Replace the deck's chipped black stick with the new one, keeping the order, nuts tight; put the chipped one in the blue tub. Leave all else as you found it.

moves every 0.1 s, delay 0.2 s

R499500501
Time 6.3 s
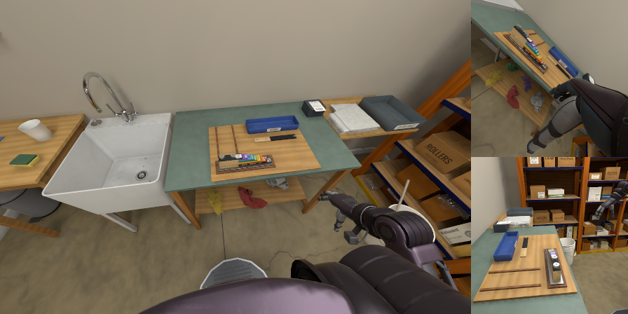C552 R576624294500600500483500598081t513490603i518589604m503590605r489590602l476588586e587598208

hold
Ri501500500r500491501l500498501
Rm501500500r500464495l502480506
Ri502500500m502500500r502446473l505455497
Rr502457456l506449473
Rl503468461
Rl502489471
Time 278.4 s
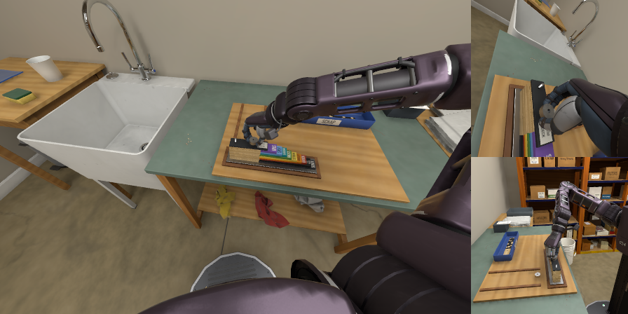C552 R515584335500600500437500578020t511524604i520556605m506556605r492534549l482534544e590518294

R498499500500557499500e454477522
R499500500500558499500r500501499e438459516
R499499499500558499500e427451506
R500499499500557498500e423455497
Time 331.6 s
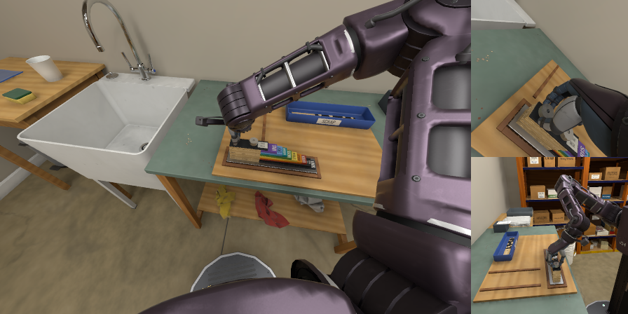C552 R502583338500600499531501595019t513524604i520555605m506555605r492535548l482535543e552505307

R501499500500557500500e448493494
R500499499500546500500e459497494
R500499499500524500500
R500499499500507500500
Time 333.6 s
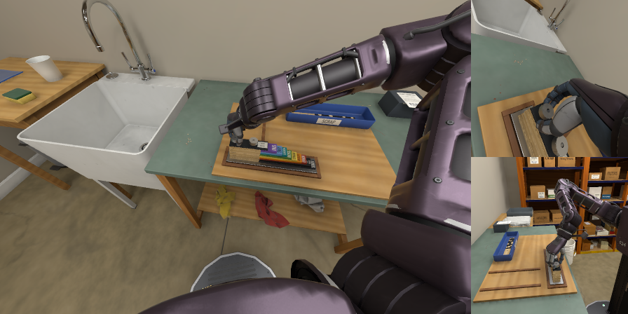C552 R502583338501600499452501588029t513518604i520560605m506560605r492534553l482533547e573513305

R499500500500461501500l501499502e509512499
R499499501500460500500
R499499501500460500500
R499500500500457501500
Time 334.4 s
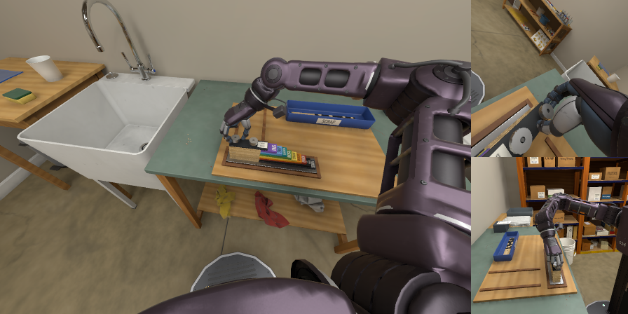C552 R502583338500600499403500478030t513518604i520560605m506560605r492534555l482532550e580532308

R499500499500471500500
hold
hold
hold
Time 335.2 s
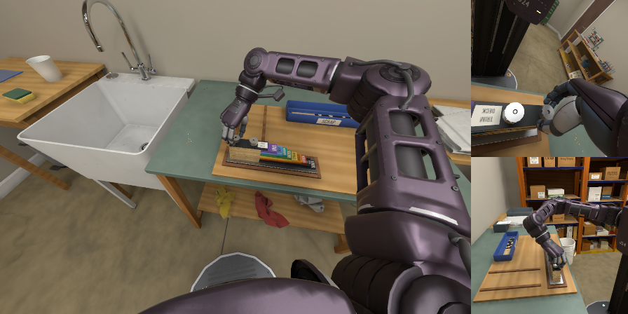C552 R502583338500600499431500428025t513520604i520558605m506558605r492534555l482532550e567535315

R499500498500511500500t500505499i500499500m499498499r500500499
R499499499501521500500t501510497i499497499m499496498r500500497l500500498e516494492
R499499499501536500500t501511497
R499499499500549500500t502511497i499496499m500495498l501500498e531483480
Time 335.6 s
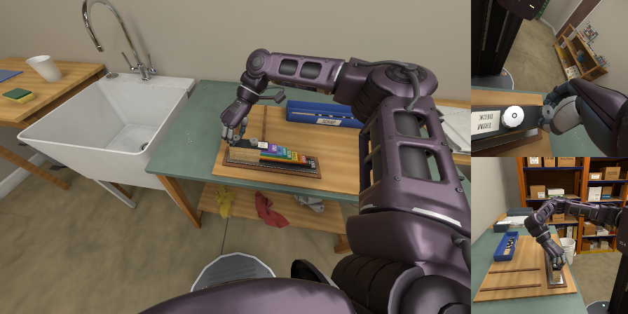C552 R502583338500600499423500437022t512522604i520556605m505556605r492534555l482532550e569535315

R499499499500553500500t502509498m500495499r500500498l501501498
R499499499500553500500t502511498i499494499r500500498
R499499499500546500500t502512497m500493498r500500498l500500498e504462482
R499499499500538501500t501513496i499493498r500500498l500500498
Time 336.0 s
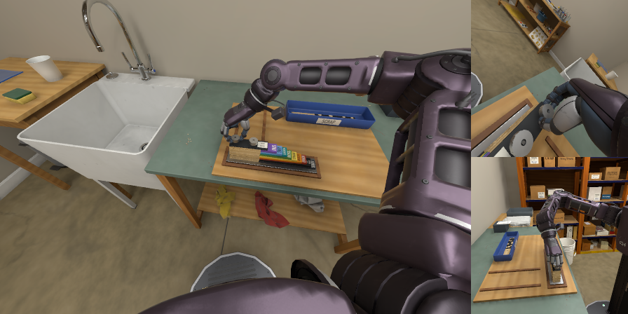C552 R502583338501600500401501510020t513524604i520556605m505556605r492534552l483533546e580525306

R499499499500534500500r500500498e484460488
R499500499500534500500t501509498i500495499m500495499r500500498l500501498e486474493
R499500499500535500500m500495498r500501498e494495500
R499499499500536500500t502510498i499494499m500494498e500511507
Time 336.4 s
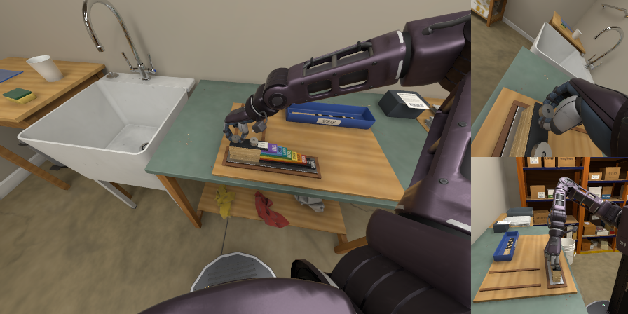C552 R502583338501600500416501554019t513524604i520556605m505556605r492534550l482533545e577512301

R500499500500540500500t502512496i499493498m500492497l500501499e495515512
R500500500500547500500r499501499
R499500500500555500500t501510497m500493497e461491514
R499499499500558500500t501512497e447480510
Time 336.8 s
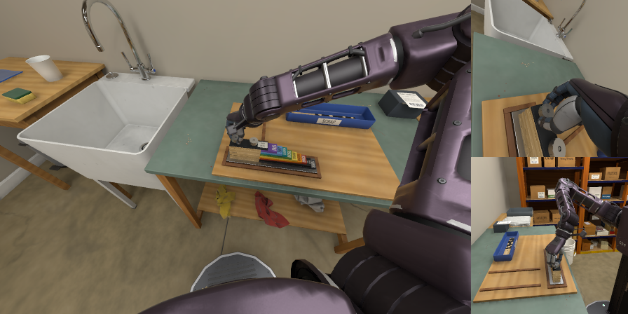C552 R502583338500600499466501594019t513524604i521556605m505555605r492535548l482535543e572513305

R499500499500557499500i498493498r500501499e436471501
R500500499500557499500t501513496e430467490
R501499499501557499500t501512497i499495499m500495499e438480491
R501499499501556499500t501513496i499494498e447492493
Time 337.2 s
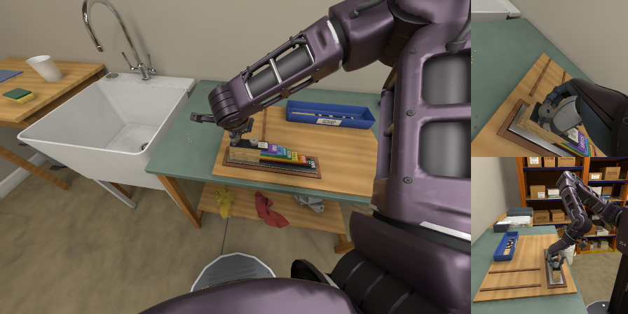C552 R502583338500600499547501588019t514523604i520555605m505555605r491536547l482535543e546502306

R501499499500549500500i499493498m500495498e457498494
R500499499500529500500t500514496
hold
R501499499500501500500t501511497i499496499m500496499
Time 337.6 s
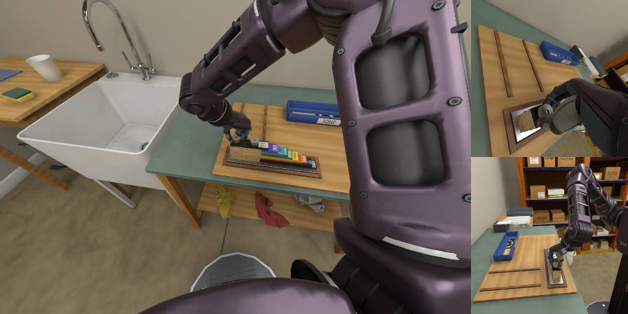C552 R502583338500600500591500542019t513523604i520555605m506555605r492536547l482535543e531499303

hold
Rt501507498i499497499m500498499
R501499499500498500500t500502500i500499500m500499500
R500499499500494500500t500499500i500501500m500501500
R500499499500486501500t500497500i500504500m500504500
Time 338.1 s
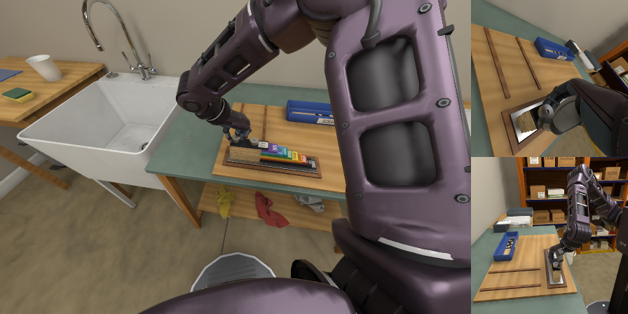C552 R502583338501600500592500539020t513522604i520555605m506555605r492536547l482535543e529500303

R500499498500475501500
R500499498500460500500i500502500
R499499499500449500500e541497500
R499500499500443501500i500501500m500501500r500500501l500498502e555506504
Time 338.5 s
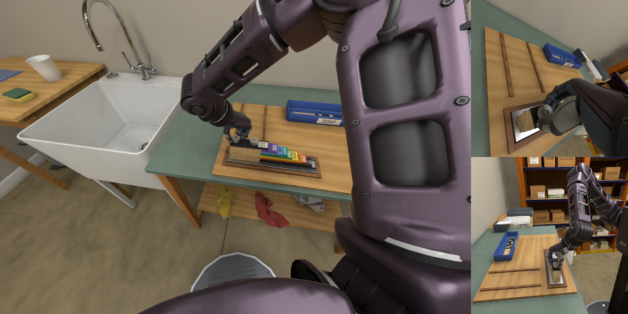C552 R502583338500600500582500557026t513519604i520558605m506558605r492536547l482535543e532498303

R499500499500443501500r500498505l500499504e568523510
R499500498500444500500r500499504e576541511
R500500500500444500500r500498506l500500502e572544504
R500500500500445501500l501499504e559539496
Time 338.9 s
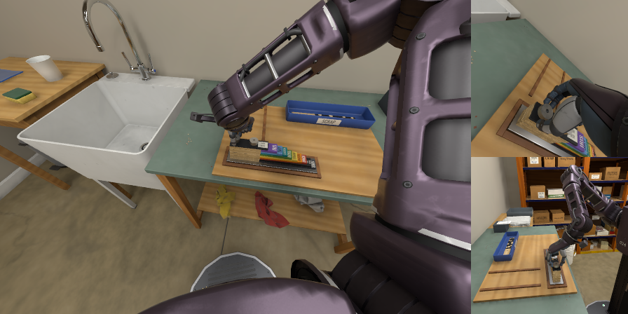C552 R502583338500600499518501598028t513519604i520559605m506559605r492536548l482533544e554501304

R499499499500447501500
R500500499500453500500r500500502l501499502
R499500500500458500500m499500500l500500501
R499499501500460501500
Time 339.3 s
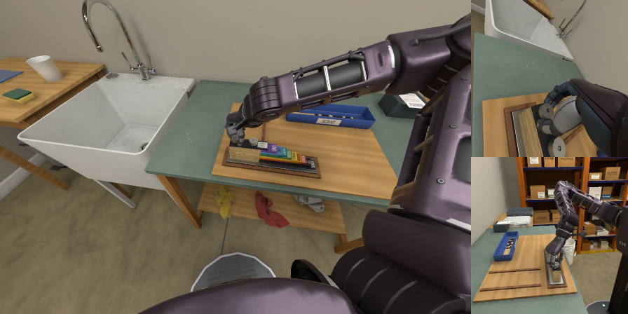C552 R502583337501600499441501581028t513519604i520560605m506560605r492534554l482533549e578517304

R499499501500460501500
R500500500500458500500
R499500499500454500500
R499500499500448500500e482524518
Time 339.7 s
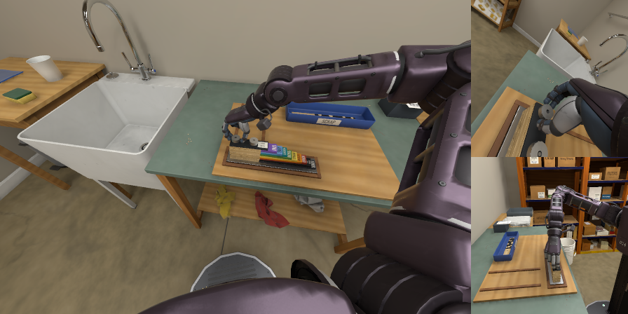C552 R502583338500600500406501533028t513519604i520560605m505560605r492534555l482533550e583524304

R499500499500445500500
R498500499500443501500e463511521
R498501499500455501500e465500516
R498500499500477500500
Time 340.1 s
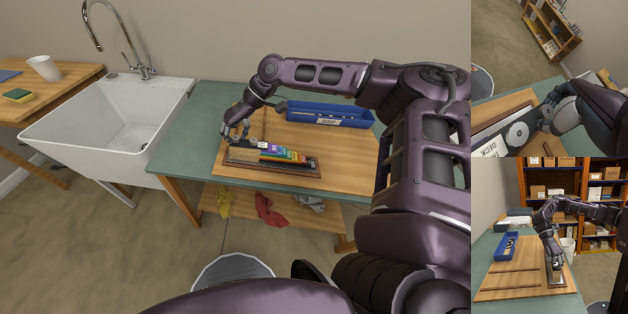C552 R502583338501600500408501462028t513519604i520560605m505560605r492534555l482533550e576535311

R500499498
hold
R500500499
Rt499505500i500496500m501495500
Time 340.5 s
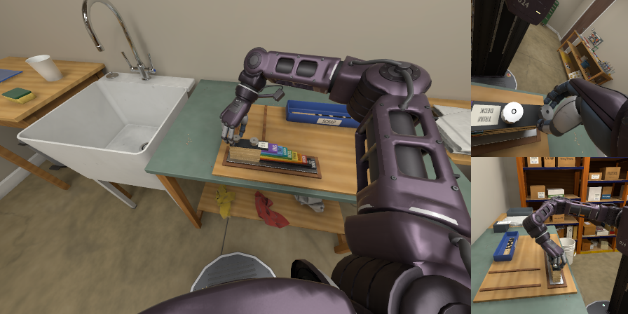C552 R502583338500600499431499428028t513519604i520560605m505560605r492534555l482533550e567535315

hold
R499500499501501500500i500496500m500495500
R499500498501502500500t500501500i500501500m500499500
R499499498500507500500t501507499i499499500m500497499r500500499l500500499
